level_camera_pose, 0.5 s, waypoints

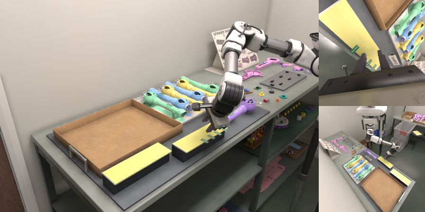R 179 544 895, -18 82 54, -26 -57 78, 34. Base. Camera 663, 0 46 89, 100 0 0
R545636474482582554474443578034 B500500500

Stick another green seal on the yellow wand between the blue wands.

R549643459448562558458422546034
